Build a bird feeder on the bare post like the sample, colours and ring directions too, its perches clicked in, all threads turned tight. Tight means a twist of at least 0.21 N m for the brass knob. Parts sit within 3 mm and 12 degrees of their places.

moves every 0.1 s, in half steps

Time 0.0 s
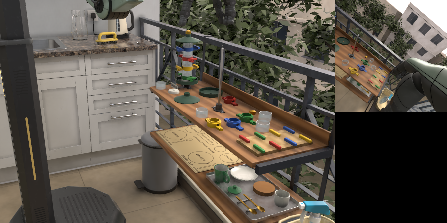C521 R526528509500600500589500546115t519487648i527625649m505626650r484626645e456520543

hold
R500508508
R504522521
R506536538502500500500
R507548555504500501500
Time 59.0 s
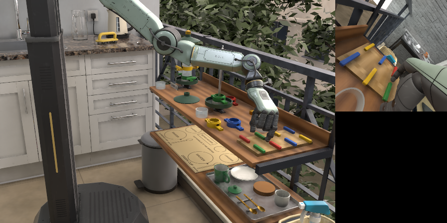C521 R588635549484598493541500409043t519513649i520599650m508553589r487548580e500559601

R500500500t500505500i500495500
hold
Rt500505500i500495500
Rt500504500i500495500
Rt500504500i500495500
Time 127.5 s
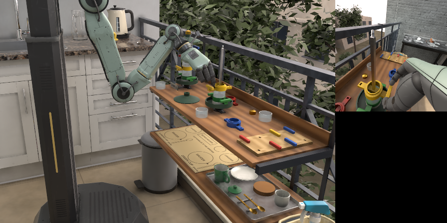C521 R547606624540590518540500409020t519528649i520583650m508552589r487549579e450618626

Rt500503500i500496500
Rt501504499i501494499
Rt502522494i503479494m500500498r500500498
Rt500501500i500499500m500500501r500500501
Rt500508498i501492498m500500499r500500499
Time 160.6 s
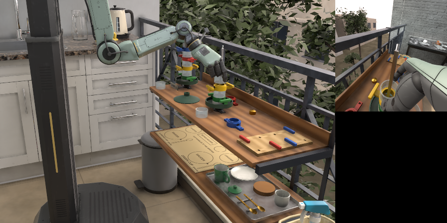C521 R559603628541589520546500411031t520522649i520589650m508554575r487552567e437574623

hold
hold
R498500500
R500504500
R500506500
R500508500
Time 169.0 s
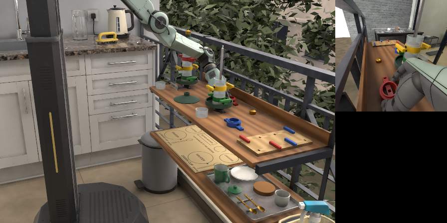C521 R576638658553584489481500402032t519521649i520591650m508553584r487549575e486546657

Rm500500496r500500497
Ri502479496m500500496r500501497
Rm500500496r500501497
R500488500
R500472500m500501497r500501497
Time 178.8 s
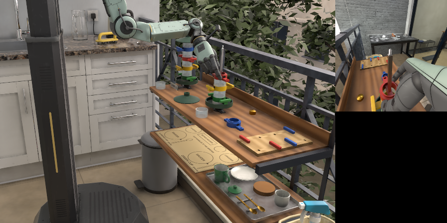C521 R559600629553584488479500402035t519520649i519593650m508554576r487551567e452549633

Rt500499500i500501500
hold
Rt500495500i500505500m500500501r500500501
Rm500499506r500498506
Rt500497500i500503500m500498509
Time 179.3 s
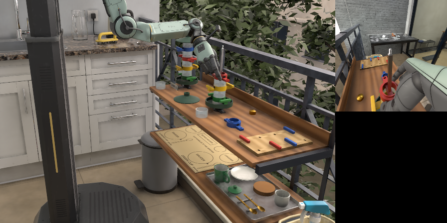C521 R559600629553584488479500402042t519515649i519598650m508553580r487550571e452549633

Rm500498509r500499506
Rm500500507r500499507
Rr500499506
Rm499501503
Rr500500502
Rm500500501
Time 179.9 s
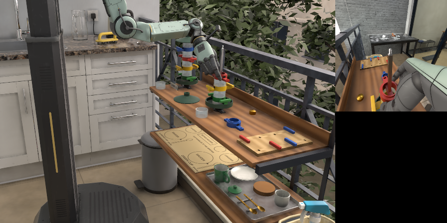C521 R559600629553584488479500402042t519515649i519598650m508553589r487548579e452549633

R496492501
R487478501502498502500
R476468497501496504500
R468462487501494506500
R465466474501492506500
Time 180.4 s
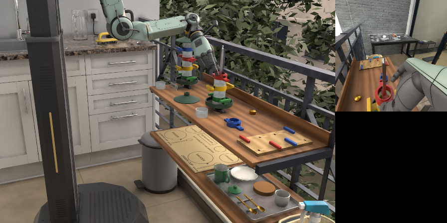C521 R554593628551586491482500402042t519515649i519598650m508553590r487548580e448550630

R467474462501492506500
R476486450501494506500
R488496440501494506500
R500510433500494508500
R514524427500494508500
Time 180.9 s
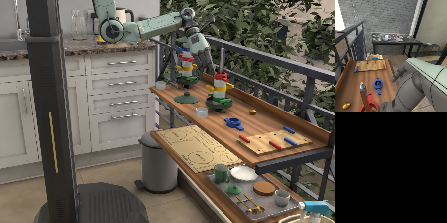C521 R549591614545589495489501401042t519515649i519598650m508553590r487548580e440552625

R524536425500494508500
R534544429500496508500
R537546441499496506500
R534542454499496506500
R526534465499498504500
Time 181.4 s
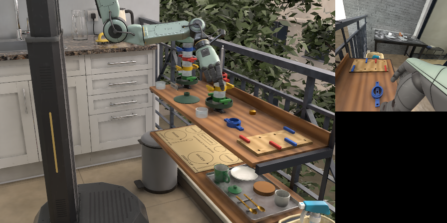C521 R557602596539592498494500400042t519515649i519598650m508553590r487548580e447551622

R520524476500498502500
R511514486
R505504495
hold
hold
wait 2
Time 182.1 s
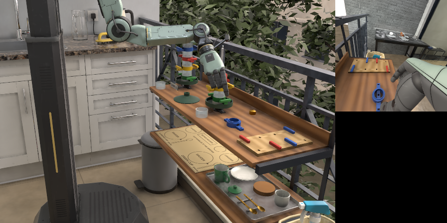C521 R560606593538593498494500400042t519515649i519598650m508553590r487548580e450550621

hold
Re502508500
R500498500e502518500
Re500524500
Re502526500
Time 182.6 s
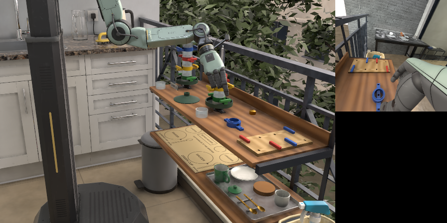C521 R560605593538593498494500400042t519515649i519598650m508553590r487548580e450554621

Re502530500
Re502532500
Re504536501
Re506538501
Re506538501
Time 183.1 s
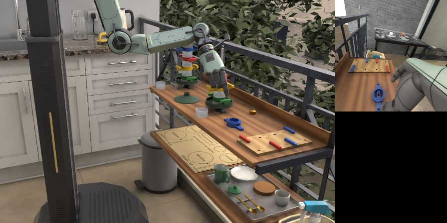C521 R560605593538593498494500400042t519515649i519598650m508553590r487548580e450563621

Re506538499
Re508538500
Re510538500
Re510538500
Re512538501
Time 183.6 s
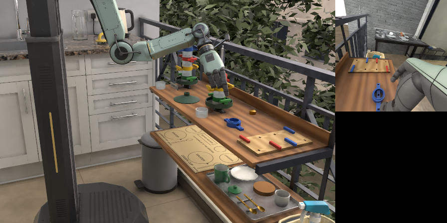C521 R560605593538593498494500400042t519515649i519598650m508553590r487548580e452574621

Re512538501
Re512538501
Re514536501
Re514534501
Re512528501
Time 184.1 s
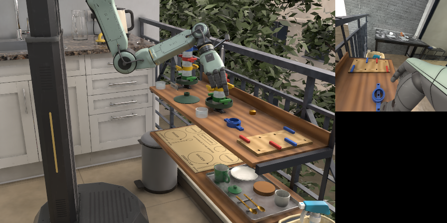C521 R560605593538593498494500400042t519515649i519598650m508553590r487548580e455584622

R500502500e510522500
Re508516500
Re506514499
hold
hold
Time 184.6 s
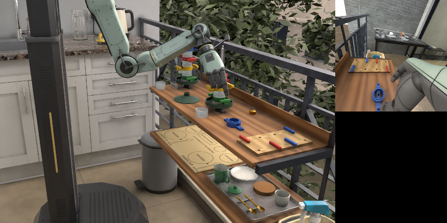C521 R560605593538593498494500400042t519515649i519598650m508553590r487548580e457588622

hold
hold
R506506483501496506500t500498500i500501500
R512512464499490512500
R518518447501486516500
R522524435500482520500
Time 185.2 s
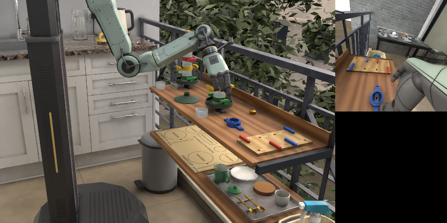C521 R562608586530595501501500400043t519513649i519598650m508553590r487548580e460587619

R525526422497480524500
R526528416496478526500
R529528414496476528500
R531530413494476527500
R531530415492476527500
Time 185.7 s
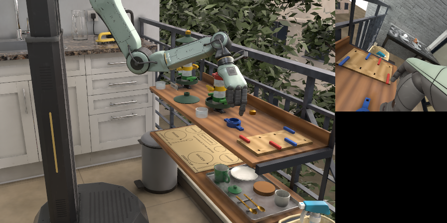C521 R569616563504600502522501403044t519513649i519599650m508553590r487548580e474580609

R528528418491476525500
R523524429491480521500
R519520441492484517500
R516516456493488513500
R510512472494492507500
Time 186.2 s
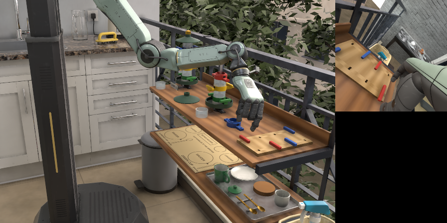C521 R574623545485599495539501408044t519513649i519599650m508553590r487548580e485571601

R505506487
R503500497498498500500
hold
hold
R496516499
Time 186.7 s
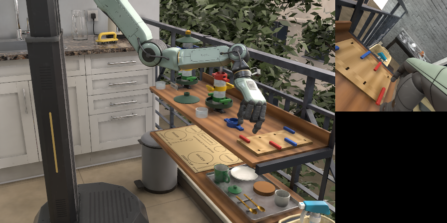C521 R574624543484598493541500409044t519513649i519599650m508553590r487548580e486571600

R492532498
R490540498
R493538496
R497532497
R498522500
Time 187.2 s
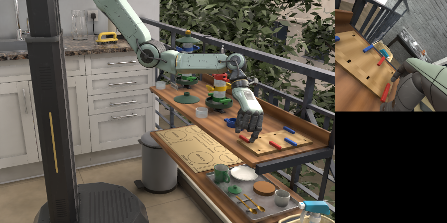C521 R573633542484598493541500409044t519513649i519599650m508553590r487548580e484572600

R500512502
hold
R500500500
hold
Rt500502500i500499500
Rt500505500i500495500
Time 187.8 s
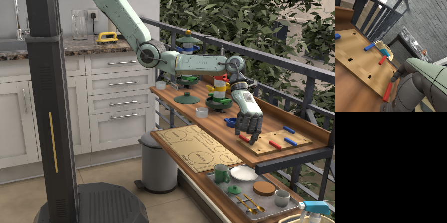C521 R573635542484598493541500409043t519514649i519598650m508553590r487548580e484572600

hold
Rt500505500i500495500
Rt500504500i500494500
Rt500504500i500494500
Rt500499500i500498500
Rt501507499i501493499m500500499r500500499
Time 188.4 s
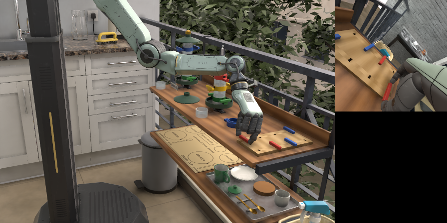C521 R573635542484598493541500409035t519518649i519591650m508553590r487548580e484572600

Rt501514498i502486497m500499496r500500496
Rt502520497i503481496
Rm500500496r500500496
Rt501521497i502481497m500500496r500500497
Rm500500496r500500497
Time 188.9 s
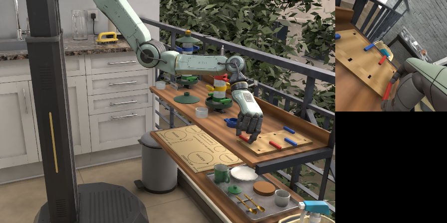C521 R573635542484598493541500409032t519520649i520589650m508552583r487548574e484572600

Rm500500496r500500497
Rt502520496m500500496r500501497
R500498500
R500488500i503480496m500500497r500501497
R500478502
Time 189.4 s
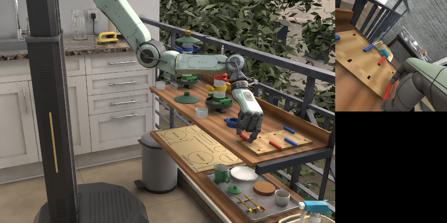C521 R573633542484598493541500409031t520521649i519590650m508552578r487550570e484572600

R497470503500496500500m500501498r500501498
R496464511500494500500
R488458528500486500500m500502499r500502499
R480454545500478500500
R470456561500472500500
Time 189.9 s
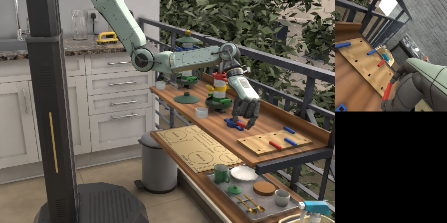C521 R569622549486598490553499415032t519521648i520590650m508554576r487552568e478577603

R464456572500468500500
R460460581502468502500
R457464587502468502500
R456466591502468500500
R454468592502470500500
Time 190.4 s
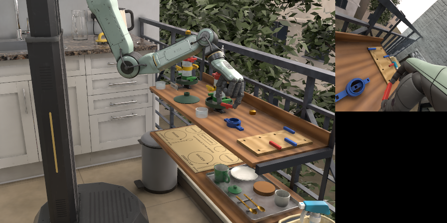C521 R558611573490599486576499435032t519521648i520590650m508554576r487552568e462586612

R456470593502472502500
R456472593502472502500
R457474595502470502500
R459474596502470502500
R461472596502472502500
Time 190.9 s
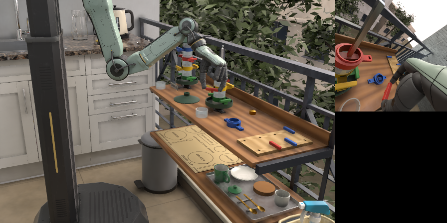C521 R546603598493598483591499458032t519521648i520590650m508554576r487552568e448591619

R463472596502470502500
R469474598502468502500
R473472598502466500500
R481472596502464500500
R491472590502464502500
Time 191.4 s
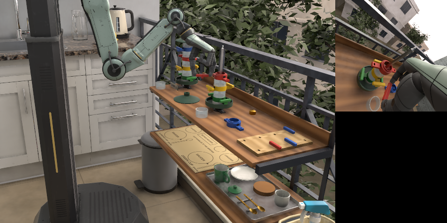C521 R539595624499598482599499489032t519521648i520590650m508554576r487552568e442592623

R504472579502464502500
R514474567502462502500
R527478553502460500500
R538482541502462500500
R543488528502466500500
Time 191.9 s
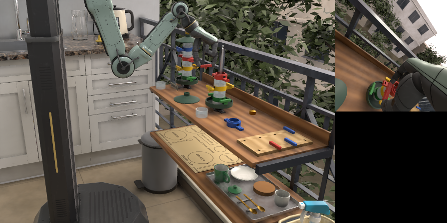C521 R545589640504598482597500524032t519521648i520590650m508554576r487552568e451590626

R546494516502468500500
R542504505502474500500
R535514499502482500500
R521522498502490498500
R508526500
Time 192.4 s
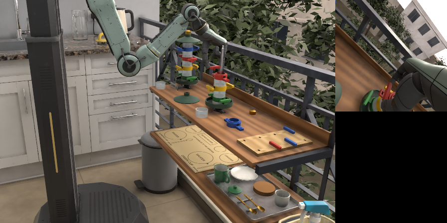C521 R554592641507598484591500542032t519521648i520590650m508554576r487552568e458588625

R500520500
R498508500500500500500
hold
hold
R502502498
R502504498
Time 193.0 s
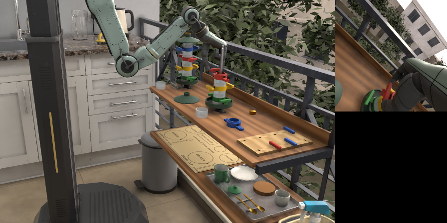C521 R554594641507599484591500542032t519521648i520590650m508554576r487552568e456588624

R502506498
R500508500
R500508500
R500506500
R500506500
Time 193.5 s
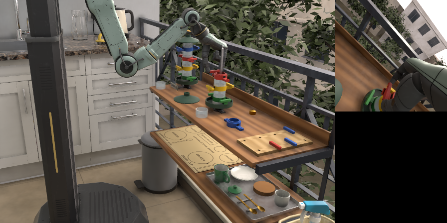C521 R554596641507598484591500542032t519521648i520590650m508554576r487552568e455589624

R500508500
hold
hold
hold
hold
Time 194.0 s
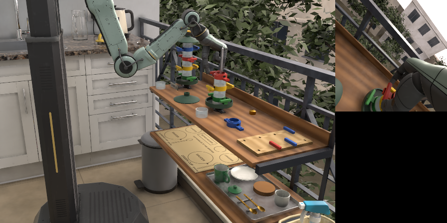C521 R554597641507598484591500542032t519521648i520590650m508554576r487552568e455589624

Rt500510499i501490499
Rt500501500i500499500
Rt500499500i500501500
hold
Rt500499500i500501500
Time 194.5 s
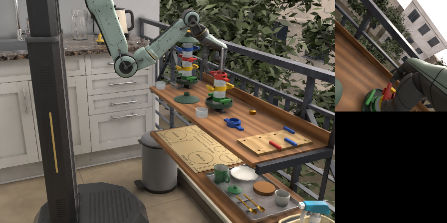C521 R554597641507598484591500542035t519519649i520592650m508554576r487552568e455589624

hold
Rt500495500i500505500m500500501r500500501
Rt500492500i500508500m500499506r500498505
Rt500495500m500498509r500497508
Ri500503500m500498509r500497508
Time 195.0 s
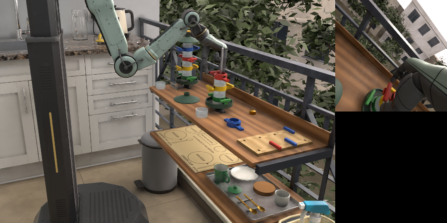C521 R554597641507598484591500542045t519512649i519599650m508553582r487550573e455589624

Rt500501500m500500507r500499506
Rr500500504
R498494500
R498484500m500500501
R498478500
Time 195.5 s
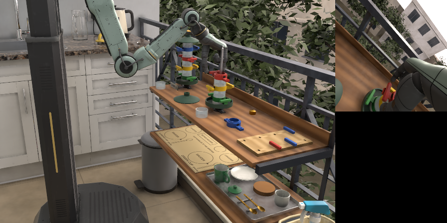C521 R554596641507598484591500542044t519513649i519600650m508553589r487549579e456589624

R498480500
R498488500
R500494500
hold
hold
